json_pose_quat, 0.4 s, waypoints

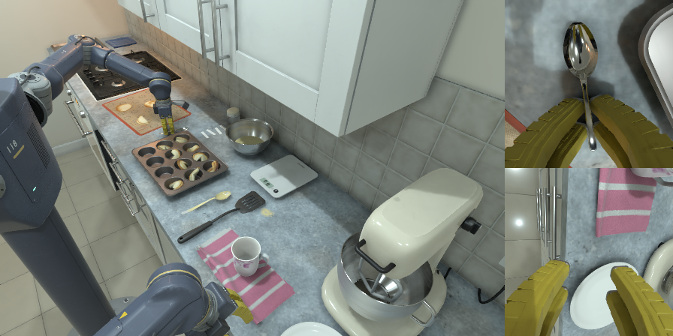R 557 -427 1033, 38 18 -91, 82 38 42, 42. L 386 555 903, 0 0 -100, 4 -100 0, 4. Camera 538 -737 1719, 14 76 -64, 98 -18 1
{"right": {"position": [0.557, -0.427, 1.033], "rotation": [0.117, 0.524, 0.824, 0.182], "gripper": 0.042}, "left": {"position": [0.386, 0.555, 0.903], "rotation": [0.000, 1.000, 0.020, 0.001], "gripper": 0.004}}

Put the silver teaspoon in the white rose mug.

{"right": {"position": [0.558, -0.427, 1.033], "gripper": 0.040}, "left": {"position": [0.386, 0.555, 0.933], "rotation": [0.000, 1.000, 0.019, 0.000], "gripper": 0.000}}
